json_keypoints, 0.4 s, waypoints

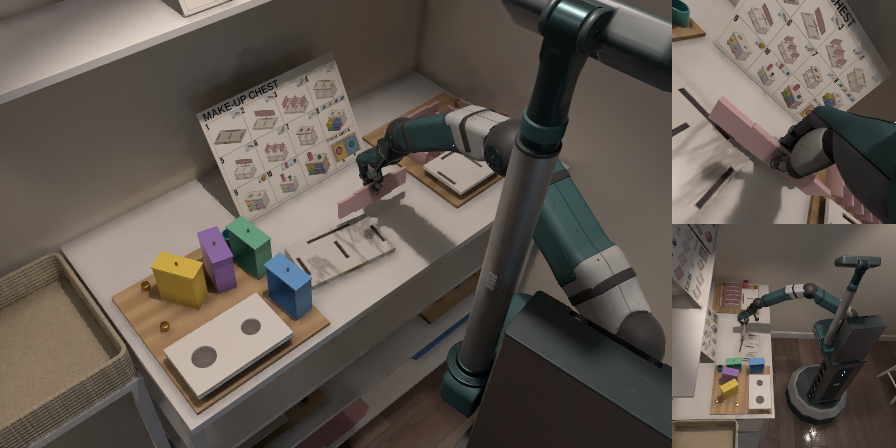R 281 657 889, 4 -13 -99, 23 97 -12, 3, tips 14 37 124, 21 54 126, 4 56 125. Base. Camera -648 -33 1980, 52 45 -73, 66 -75 0
{"arm": {"points": [276.5, 672.8, 1007.7, 278.7, 645.5, 890.3, 284.0, 667.8, 887.5], "thumb": [14.2, 37.1, 124.4], "index": [20.9, 54.3, 126.0], "middle": [3.7, 56.0, 125.1]}, "base": [0.0, 0.0, 0.000]}

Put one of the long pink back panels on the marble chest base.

{"arm": {"points": [277.1, 673.0, 1007.8, 279.5, 647.2, 890.2, 284.0, 666.5, 887.8], "thumb": [16.8, 54.0, 118.2], "index": [19.9, 40.8, 120.3], "middle": [4.1, 51.2, 122.9]}, "base": [-110.2, 7.2, -0.140]}
